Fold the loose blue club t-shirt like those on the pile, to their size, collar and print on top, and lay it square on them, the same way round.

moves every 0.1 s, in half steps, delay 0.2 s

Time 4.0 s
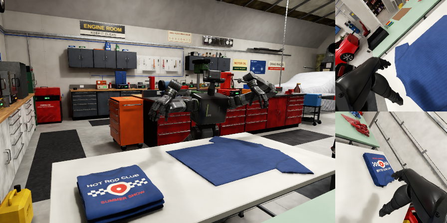C509 R489552530480597489455481413096t515488623i521606624m504606625r487607622l472604602e492549623 L651544615500600500464500593096t515512623i521394624m504394625r487393622l472396602e703522683

hold
hold
R502494503500502500500
R504494505
R504494505
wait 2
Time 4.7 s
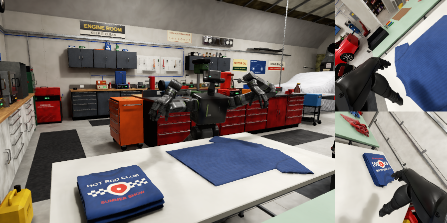C509 R489552530480597489454481413096t515488623i521606624m504606625r487607622l472604602e492549623 L651544615500600500464500593096t515512623i521394624m504394625r487393622l472396602e703522683

B499498500
B497492502
B493482504
B489473505
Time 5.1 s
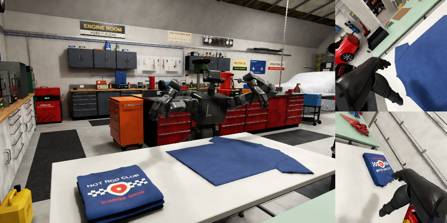C509 R489552530480597489454481413096t515488623i521606624m504606625r487607622l472604602e491549623 L651544615500600500464500593096t515512623i521394624m504394625r487393622l472396602e703522683

R490500503499500498500 B485464506
B483457507
B481452509
B479447510
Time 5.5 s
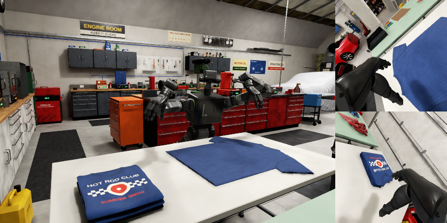C509 R478551529480597488456480413096t515488623i521606624m504606625r487607622l472604602e476549621 L639544617500600500463500593096t515512623i521394624m504394625r487393622l472396602e686522686

B477443511
R500498503 B476441511
B476440511
B477441511
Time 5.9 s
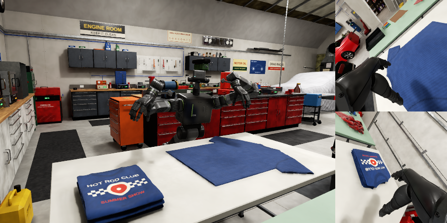C509 R458552526481597487458480411096t515488623i521606624m504606625r487607622l472604602e453549618 L616544618500600500460500591096t515512623i521394624m504394625r487393622l472396602e661522689

B478444510
B479447509
B481451509
B484459508
